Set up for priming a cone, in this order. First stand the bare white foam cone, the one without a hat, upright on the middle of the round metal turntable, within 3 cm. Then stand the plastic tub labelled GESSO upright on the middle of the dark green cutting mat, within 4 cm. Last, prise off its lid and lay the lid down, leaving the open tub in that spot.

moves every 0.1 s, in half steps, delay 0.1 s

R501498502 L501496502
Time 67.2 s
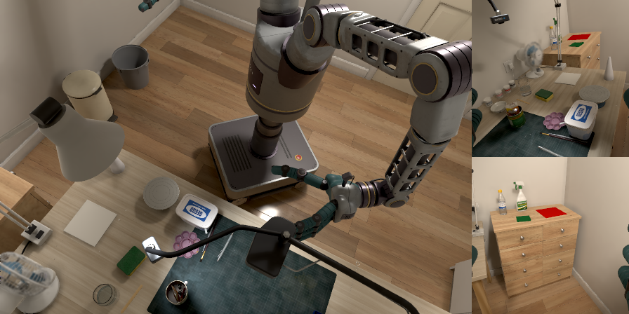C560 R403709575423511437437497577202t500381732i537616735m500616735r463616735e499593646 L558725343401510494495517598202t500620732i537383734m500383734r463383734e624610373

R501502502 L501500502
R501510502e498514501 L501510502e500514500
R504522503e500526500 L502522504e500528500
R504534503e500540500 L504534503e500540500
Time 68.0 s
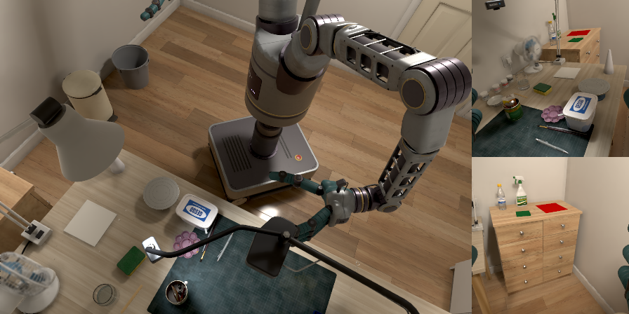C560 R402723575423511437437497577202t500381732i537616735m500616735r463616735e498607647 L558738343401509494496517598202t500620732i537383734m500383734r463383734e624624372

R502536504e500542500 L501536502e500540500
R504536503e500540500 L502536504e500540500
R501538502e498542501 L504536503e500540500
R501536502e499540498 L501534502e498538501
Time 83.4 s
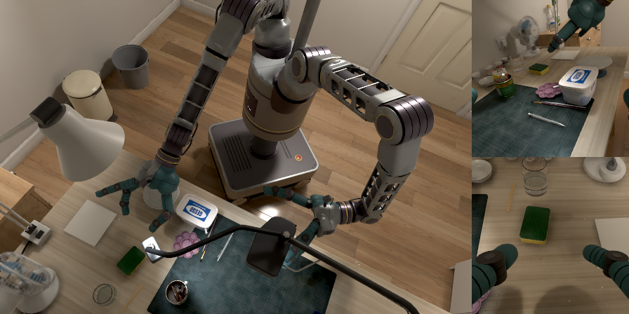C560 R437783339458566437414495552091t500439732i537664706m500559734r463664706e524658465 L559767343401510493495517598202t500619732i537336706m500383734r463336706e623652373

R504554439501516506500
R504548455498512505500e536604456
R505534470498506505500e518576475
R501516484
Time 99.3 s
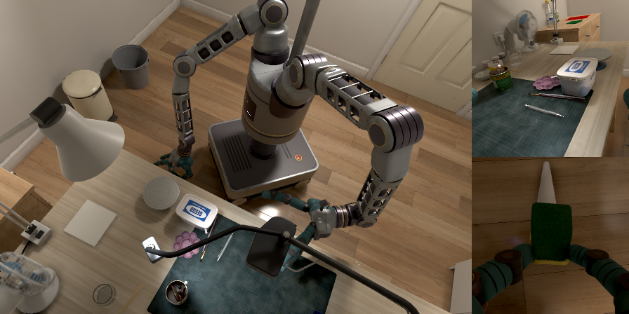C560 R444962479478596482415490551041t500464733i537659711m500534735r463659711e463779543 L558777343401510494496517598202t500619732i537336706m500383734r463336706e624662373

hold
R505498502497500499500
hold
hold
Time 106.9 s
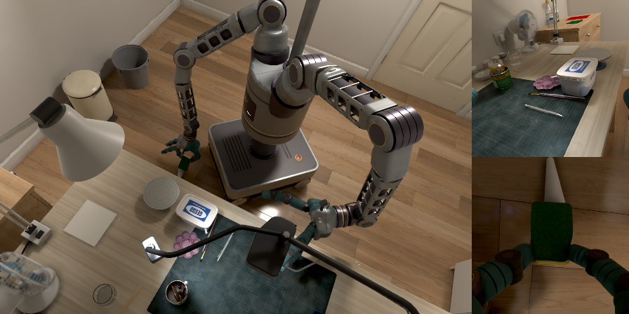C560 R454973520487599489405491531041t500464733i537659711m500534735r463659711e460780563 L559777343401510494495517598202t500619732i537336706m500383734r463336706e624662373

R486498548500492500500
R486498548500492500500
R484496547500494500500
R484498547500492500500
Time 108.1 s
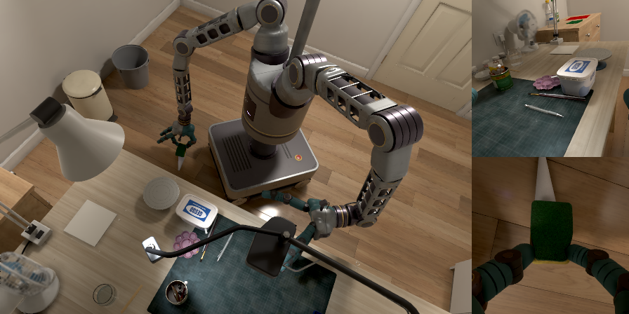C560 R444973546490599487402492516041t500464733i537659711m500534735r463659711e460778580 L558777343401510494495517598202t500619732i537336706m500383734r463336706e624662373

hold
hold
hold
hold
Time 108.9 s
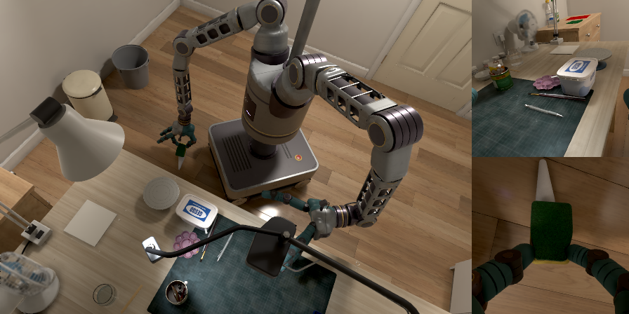C560 R444973546489599487402491516041t500464733i537659711m500534735r463659711e459778580 L558777343401510494495517598202t500619732i537336706m500383734r463336706e624662373

hold
hold
hold
hold
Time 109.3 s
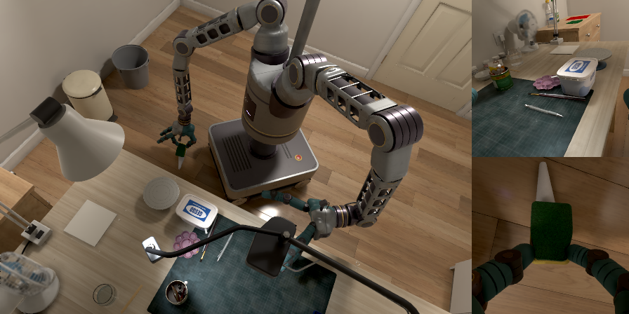C560 R444973546489599487402491516041t500464733i537659711m500534735r463659711e459778580 L558777343401510494495517598202t500619732i537336706m500383734r463336706e624662373

R502498521
R506498542
R509498556
R510498558
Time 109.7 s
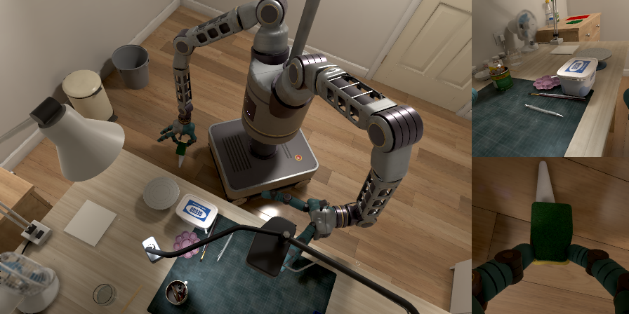C560 R445973551489599488402491516041t500464733i537659711m500534735r463659711e460778586 L558777343401510494496517598202t500619732i537336706m500383734r463336706e624662373

R508496559
R508496559
R510498558
R510498558
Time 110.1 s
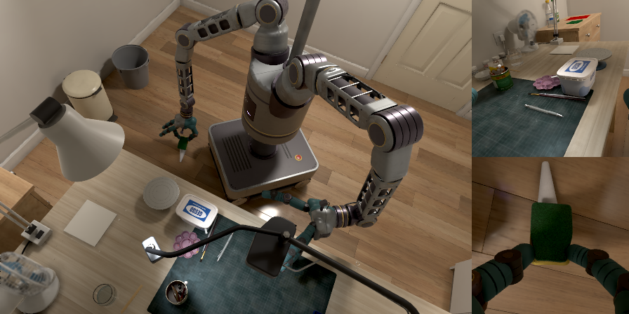C560 R447973564489599487402491515041t500464733i537659711m500534735r463659711e463778598 L559777343401510494495517598202t500619732i537336706m500383734r463336706e624662373

R508498559
R508498559
R510498558
R509498556
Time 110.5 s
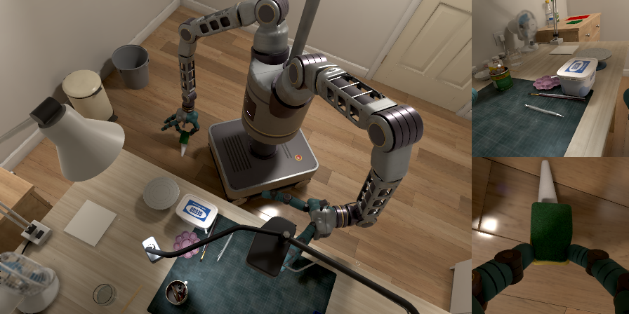C560 R449973576489599487402491516041t500464733i537659711m500534735r463659711e466778608 L558777343401510494496517598202t500619732i537336706m500383734r463336706e624662373

R507498557
R508498559
R508498559
R509498556
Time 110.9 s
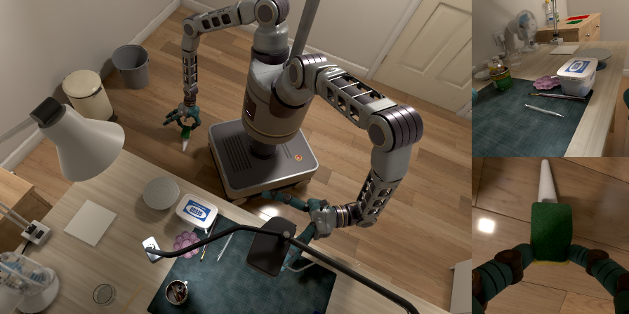C560 R451973588489599487402491515041t500464733i537659711m500534735r463659711e471777618 L558777343401510494495517598202t500619732i537336706m500383734r463336706e624662373

R509498547
R506498537
R504498521
hold
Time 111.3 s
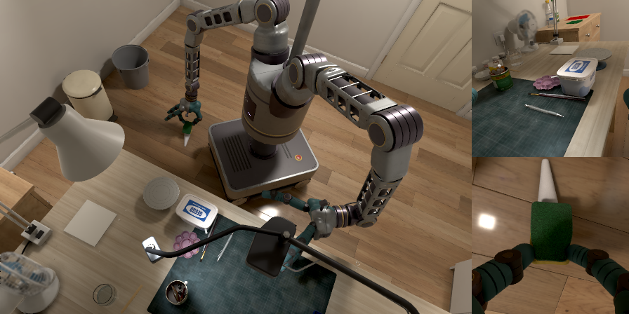C560 R452973598489599487402491515041t500464733i537659711m500534735r463659711e474777624 L559777343401510494495517598202t500619732i537336706m500383734r463336706e624662373

hold
hold
hold
hold
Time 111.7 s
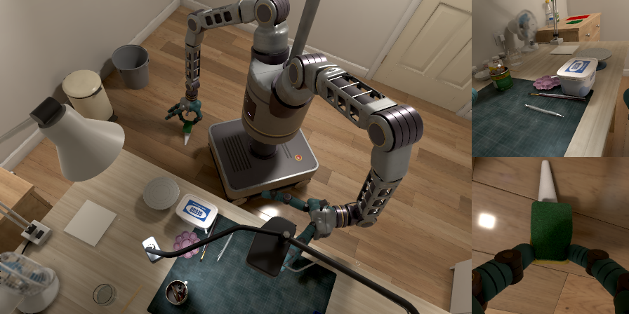C560 R452973598489599487402491516041t500464733i537659711m500534735r463659711e474777624 L558777343401510494495517598202t500619732i537336706m500383734r463336706e623662373

hold
R499498503
R501498515
R505498527
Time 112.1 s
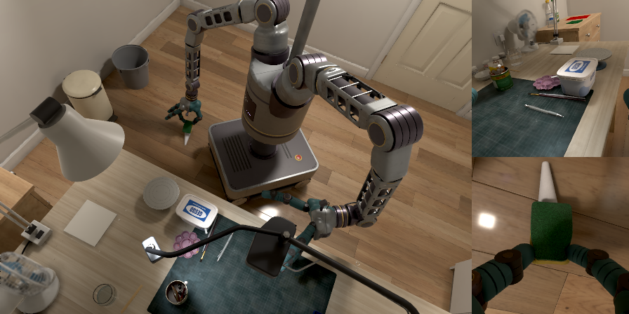C560 R452973599489599487402491516041t500464733i537659711m500534735r463659711e474777624 L558777343401510494495517598202t500619732i537336706m500383734r463336706e624662373

R505498536
R505498536
R505498531
R505496522
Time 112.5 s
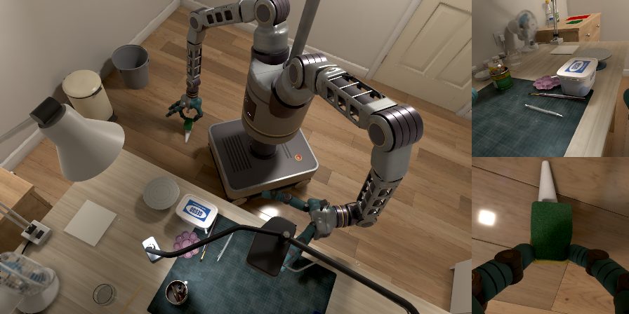C560 R453973606489599487402491516041t500464733i537659711m500534735r463659711e477777629 L559777343401510494495517598202t500619732i537336706m500383734r463336706e624662373

R504482512
R500466500
R498458492
R497458490
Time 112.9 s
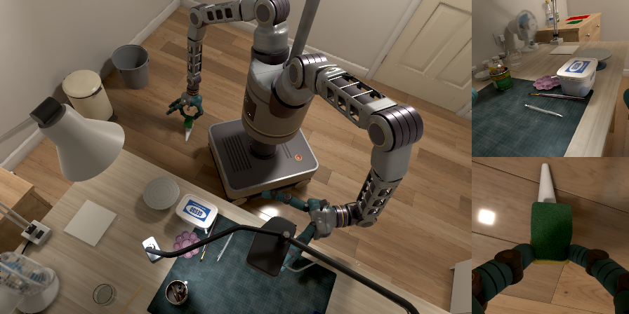C560 R453967607489599487402491516041t500464733i537659711m500534735r463659711e476772632 L558777343401510494495517598202t500619732i537336706m500383734r463336706e624662373

R496454488497500499500
R493446486496502500500
R488428477493504499500
R482410469489504501500
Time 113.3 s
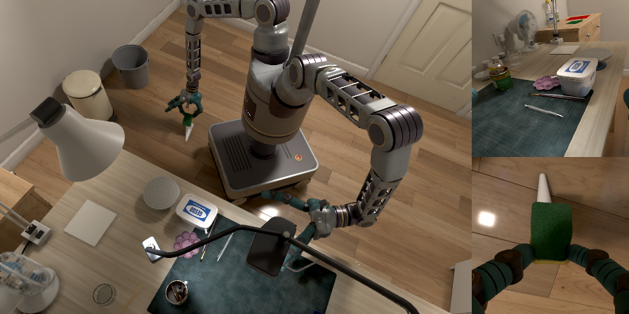C560 R452955603488598486402490518041t500464733i537659711m500534735r463659711e472761636 L558777343401510494495517598202t500619732i537336706m500383734r463336706e624662373

R478398462488504502500
R478396462485504501500e503422546
R477396460485504501500e507422544
R478396462485506501500e511424542
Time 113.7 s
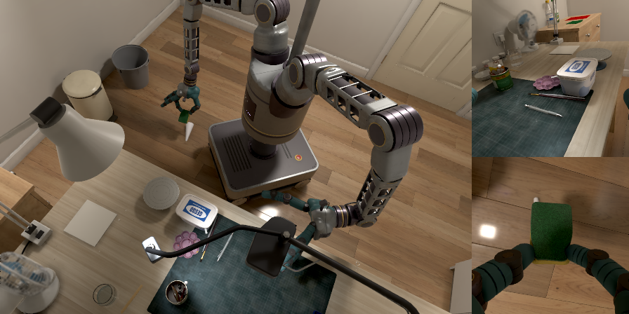C560 R447934595485597479403490522041t500464733i537659711m500534735r463659711e471743644 L558777343401510494495517598202t500619732i537336706m500383734r463336706e624662372

R480394457485504501500e513428538
R481394456485504501500e513426534
R483396455485504501500e512430528
R486398451485504501500e512432523
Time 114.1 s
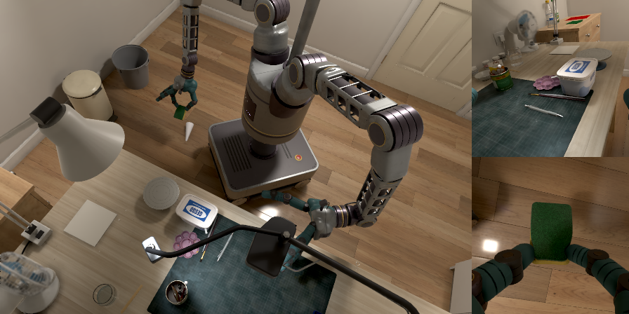C560 R443912586482594472404490526041t500464733i537659711m500534735r463659711e472727650 L558777343401510494495517598202t500619732i537336706m500383734r463336706e624662373

R488398447485502501500
R490398446486502503500
R494402445486502503500
R496402441488502502500
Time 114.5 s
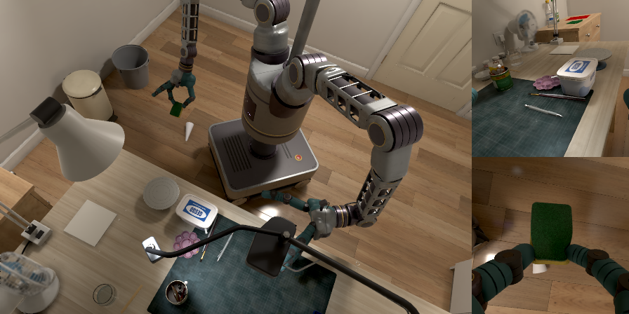C560 R441890574480591465405490529041t500464733i537659711m500534735r463659711e474712653 L558777343401510494495517598202t500619732i537336706m500383734r463336706e624662372

R498402440488502502500
R499402437488502502500
R501404436488502502500
R501404436488502502500
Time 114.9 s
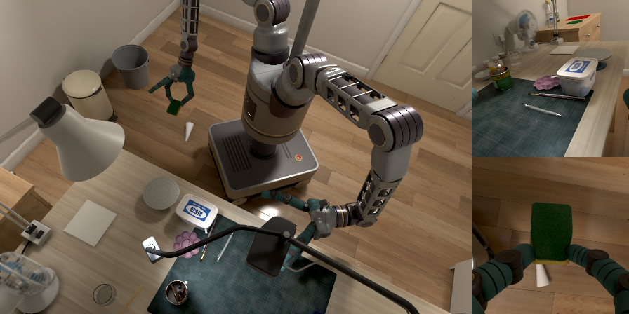C560 R441870561477589460406490532041t500464733i537659711m500534735r463659711e476698653 L558777343401510494495517598202t500619732i537336706m500383734r463336706e624662372

R503404437488500504500
R502404436488500504500
R501404436489502501500
R501404436489502501500
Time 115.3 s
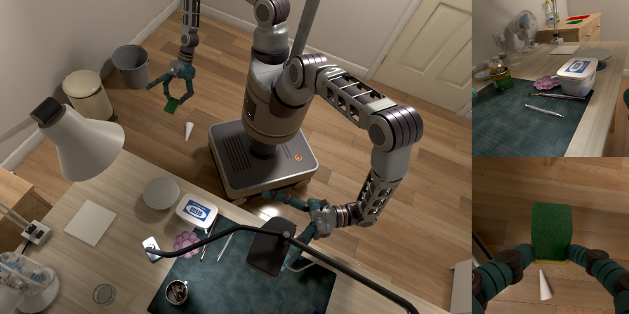C560 R441850548474586455407490534041t500464733i537659711m500534735r463659711e477685650 L559777343401510494495517598202t500619732i537336706m500383734r463336706e624662372

R503404436488500504500
R502404436488500504500e517458498
R501404436488500504500
R501404436488500502500
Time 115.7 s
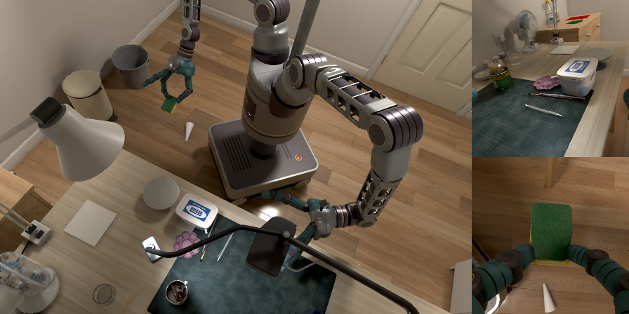C560 R442830534472582451407490536041t500464733i537659711m500534735r463659711e479673647 L559777343401510494495517598202t500619732i537336706m500383734r463336706e624662373

R502404436488500502500
R501406432488502504500
R501410428488502504500
R502416422488500504500
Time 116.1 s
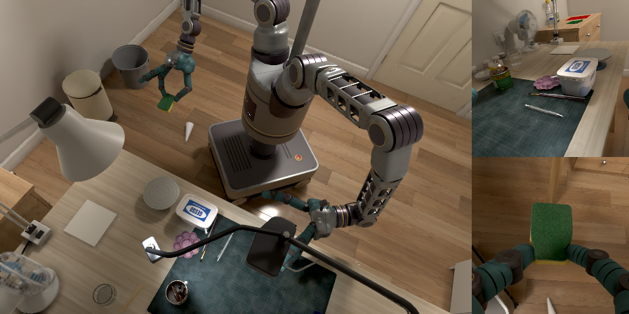C560 R442811520470579447408491539041t500464733i537659711m500534735r463659711e481661641 L559777343401510494495517598202t500619732i537336706m500383734r463336706e624662373

R501420416488500504500
R503426410490502503500
R501434407491502505500e473492460
R504442403491500505500e466502457
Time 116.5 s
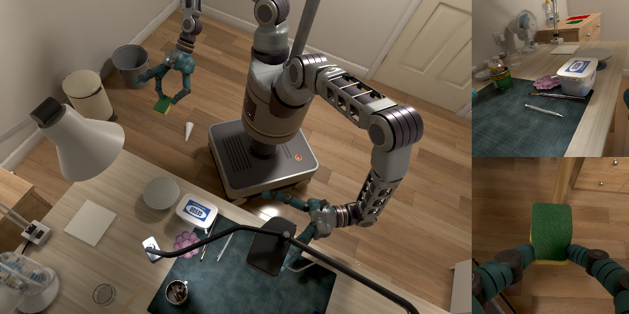C560 R442795501467575443409491541041t500464733i537659711m500534735r463659711e477654632 L558777343401510494495517598202t500619732i537336706m500383734r463336706e624662373

R505450401492502502500e459508447
R503454397492502502500e454510438
R503464393493502504500e446518431
R503470393493500504500e446526422
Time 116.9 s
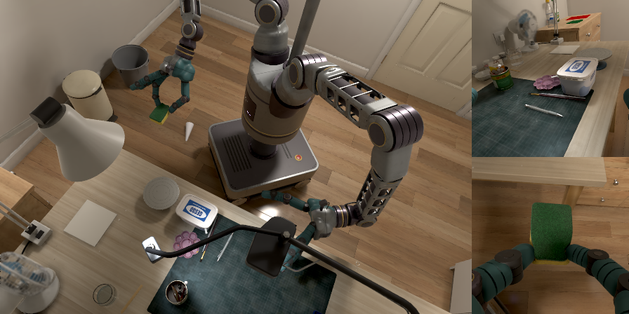C560 R443786478465573441410491543041t500464733i537659711m500534735r463659711e468654617 L558777343401510494495517598202t500619732i537336706m500383734r463336706e623662373

R504476392495500503500e446528418
R504478390495502503500
R504480390495502503500
R504480390495502503500
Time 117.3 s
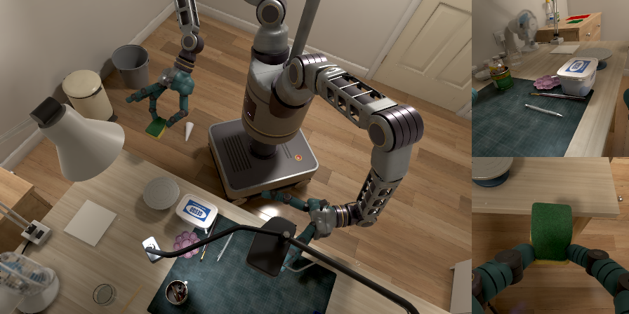C560 R443782454463571440411491545041t500464733i537659711m500534735r463659711e458658597 L558777343401510493495517598202t500619732i537336706m500383734r463336706e624662373

R503480390495502503500e464530406
R504480392495502503500e469532406
R503480393496502505500e475528405
R502480391496502505500e480528402
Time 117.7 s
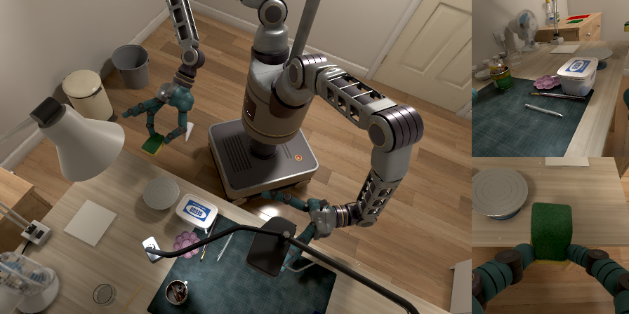C560 R444779431461569439412491547041t500464733i537659711m500534735r463659711e452662577 L558777343401510493495517598202t500619732i537336706m500383734r463336706e624662373

R501484389495502503500
R501486389495502503500
R499490390495502503500e495534399
R499494390495504503500e497540400
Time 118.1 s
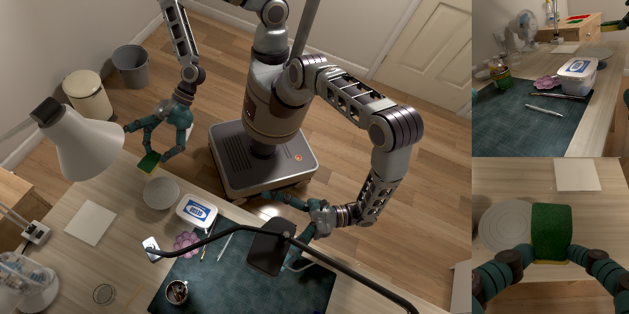C560 R444777406459567438413491549041t500464733i537659711m500534735r463659711e451667555 L558777343401510493495517598202t500619732i537336706m500383734r463336706e624661373

R497502391e501546398
R497508391497504504500e506548395
R493512391497504504500
R493518391495504503500
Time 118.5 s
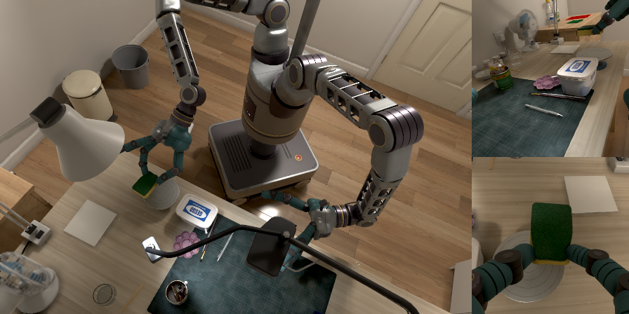C560 R443779382457567440415491551041t500464733i537659711m500534735r463659711e453674533 L558777343401510493495517598202t500619732i537336706m500383734r463336706e624661373

R491520392495504503500
R492522394496504502500e527556400
R492522394497504504500e532560402
R490524395497504504500e540560403
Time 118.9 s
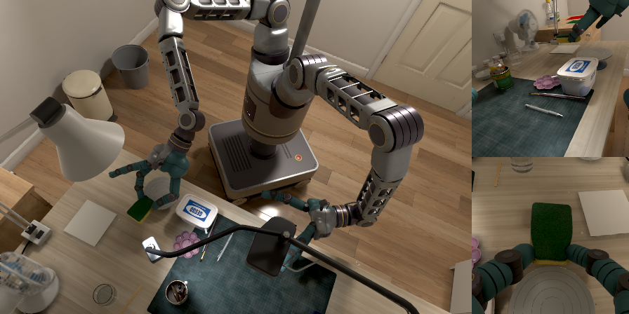C560 R442784358455567441416491554041t500464733i537659711m500534735r463659711e460684512 L558777343401510493495517598202t500619732i537336706m500383734r463336706e624661373

R490524395496504502500e548562401
R489522393495504503500e554564404
R488528396496504505500e563570404
R487534401496504505500e568580406
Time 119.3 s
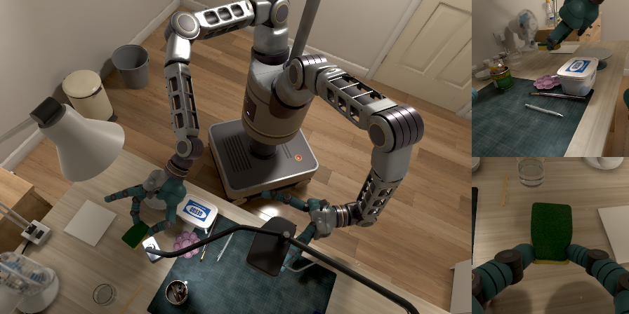C560 R440791335453567443418491557041t500464733i537659711m500534735r463659711e471696491 L558777343401510493495517598202t500619732i537336706m500383734r463336706e624661373

R483548419
R478558444
R477552469
R483534484
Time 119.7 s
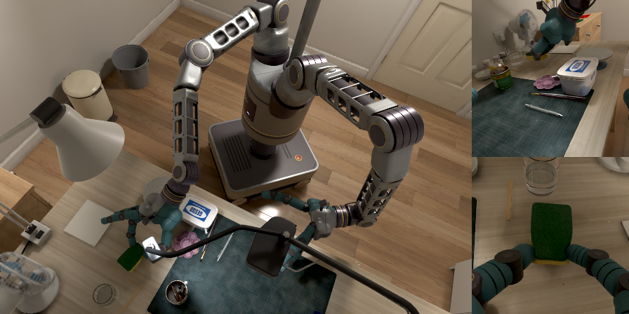C560 R436802321452567443419491558041t500464733i537659711m500534735r463659711e483711478 L558777343401510493495517598202t500619732i537336706m500383734r463336706e623661373

R489514497
hold
hold
R499496503498502501500
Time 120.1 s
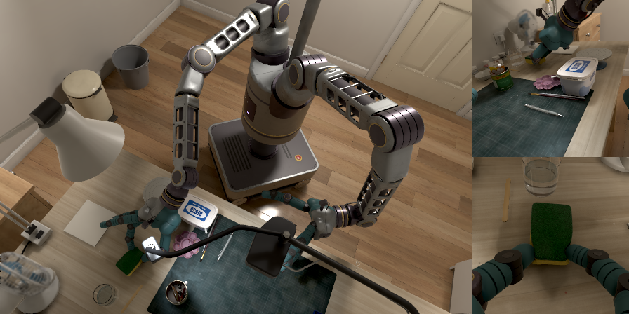C560 R435805320452565442419491558041t500464733i537659711m500534735r463659711e483713477 L559777343401510494495517598202t500619732i537336706m500383734r463336706e624661373

hold
hold
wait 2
R500494504
R501492506
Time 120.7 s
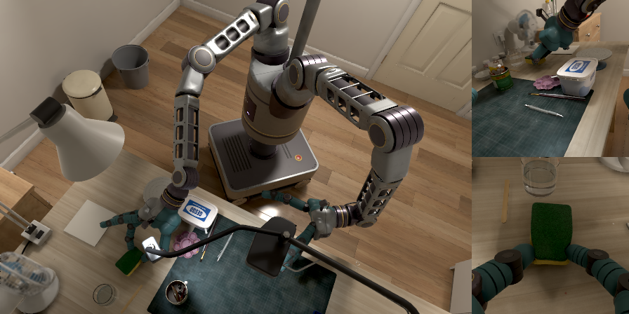C560 R435805320451565442420491559041t500464733i537659711m500534735r463659711e484713477 L558777343401510494495517598202t500619732i537336706m500383734r463336706e623661373

hold
hold
hold
R502508504
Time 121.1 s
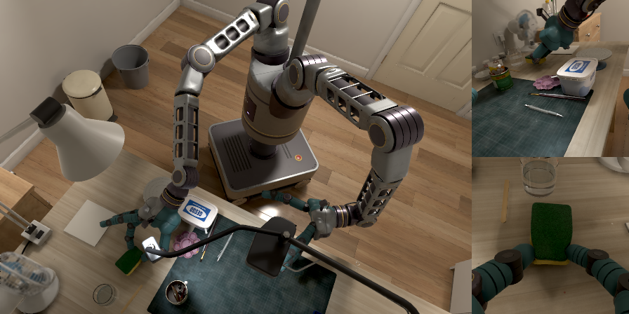C560 R435805321451565442420491559041t500464733i537659711m500534735r463659711e483713477 L558777343401510494495517598202t500619732i537336706m500383734r463336706e624661373

R502520504
R502526504
R501520502
R502512504
